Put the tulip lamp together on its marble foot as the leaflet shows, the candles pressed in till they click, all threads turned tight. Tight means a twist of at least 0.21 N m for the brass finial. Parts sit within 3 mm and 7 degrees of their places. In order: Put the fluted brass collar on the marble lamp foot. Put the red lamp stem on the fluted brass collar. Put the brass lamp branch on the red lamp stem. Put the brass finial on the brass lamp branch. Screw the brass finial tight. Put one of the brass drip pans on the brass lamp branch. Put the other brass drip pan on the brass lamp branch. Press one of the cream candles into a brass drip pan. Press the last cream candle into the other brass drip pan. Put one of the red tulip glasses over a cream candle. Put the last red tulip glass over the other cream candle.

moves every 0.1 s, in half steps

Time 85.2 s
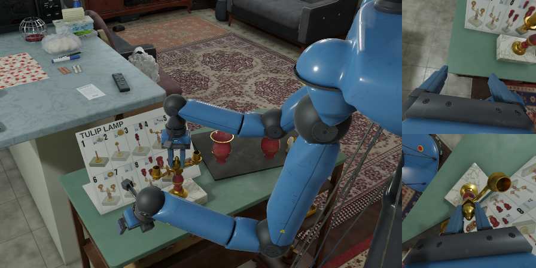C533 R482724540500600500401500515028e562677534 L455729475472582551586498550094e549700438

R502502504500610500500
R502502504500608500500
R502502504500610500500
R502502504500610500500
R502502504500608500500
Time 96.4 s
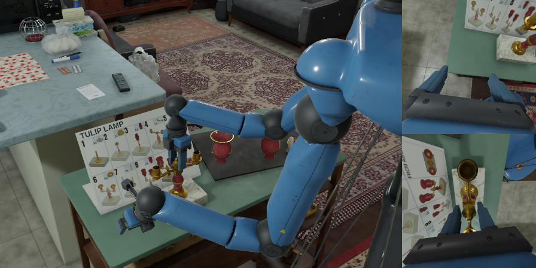C533 R483724541500600500574501433038e563677534 L455729475472582550586498550094e549700438

R499502503500390500500
R499502503500392500500
R501504502500390500500
R502504504500390500500
R500502504500392500500
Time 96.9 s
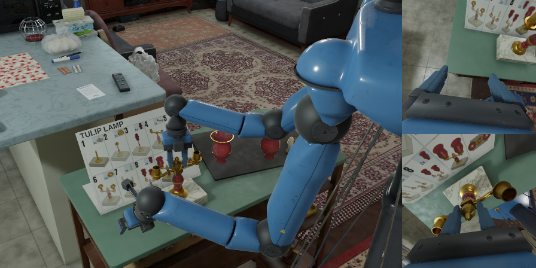C533 R483724541500600500595500531038e563677534 L455729475472582550586498550094e549700438

R499502503500392500500
R499504503500392500500
R501504502500398500500
R501502502500438500500
R501502502500478500500
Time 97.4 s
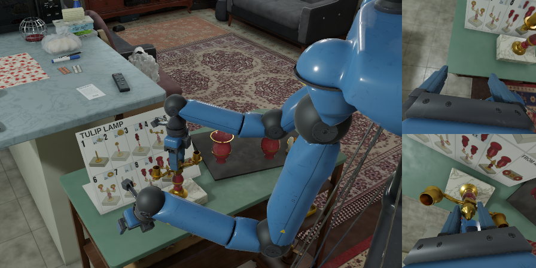C533 R483724540500600500536500593038e563677534 L455729475472582550586498550094e549700438

R500504504
R500504504
hold
hold
R501502502500500500494
hold
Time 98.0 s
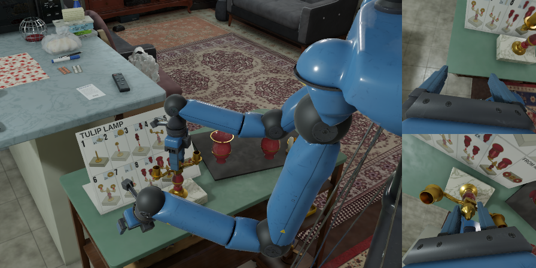C533 R483724541500600500534500594038e563677534 L455729475472582550586498550094e549700438

hold
R499504503
R499504503500500500494
hold
R500502504500502500494
